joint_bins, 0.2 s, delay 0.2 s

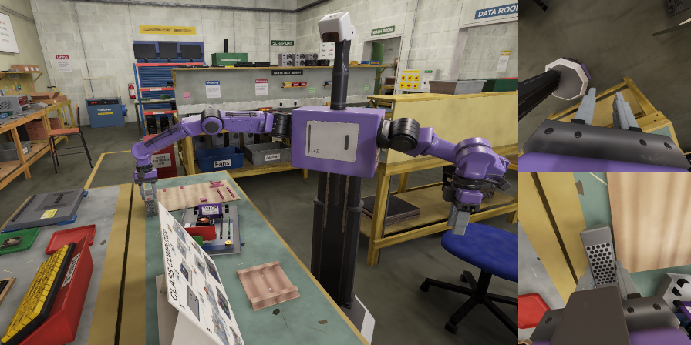R joints 107 47 -35 42 46 -74 86, 401 -743 64, 0 0 -100, -77 64 0, 39. L joints 144 115 48 132 -45 -141 -2, 329 419 175, 0 0 -100, 99 17 0, 33. Torso joints 810. Base. Camera 1208 268 599, -83 -45 -34, -47 88 -2

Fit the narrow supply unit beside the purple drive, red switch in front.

157 117 111 153 123 131 119 0 128 132 129 127 128 126 126 89 128 128 128 128
